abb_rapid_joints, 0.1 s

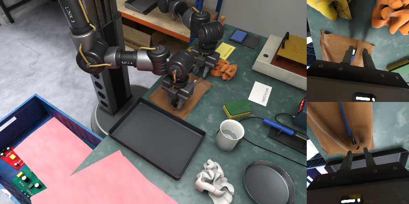R joints 5 2 -26 97 22 -101 -85, 413 -151 56, 0 0 -100, 100 0 0, 34. L joints 8 -5 -27 90 -8 -100 -55, 418 64 55, 0 2 -100, 100 -1 0, 30. Torso joints 866. Base. Camera 637 -634 741, -35 51 -79, 83 56 0
T_ROB_R: MoveAbsJ [4.7,2.2,-26.2,97.1,21.6,-101.3,-85.2], vmax, fine, tool0;
T_ROB_R: g_MoveTo 34.4;
T_ROB_L: MoveAbsJ [8.1,-4.8,-27.4,89.8,-8.1,-99.9,-54.6], vmax, fine, tool0;
T_ROB_L: g_MoveTo 29.7;
Set_torso [866.0];
Set_base [0.0,0.0,0.0];

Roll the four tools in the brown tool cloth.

T_ROB_R: MoveAbsJ [4.5,1.2,-25.1,94.4,21.3,-98.6,-86.0], vmax, fine, tool0;
T_ROB_R: g_MoveTo 30.6;
T_ROB_L: MoveAbsJ [9.0,-4.8,-27.3,86.4,-8.2,-97.2,-54.7], vmax, fine, tool0;
T_ROB_L: g_MoveTo 25.4;
Set_base [-0.1,0.0,0.0];
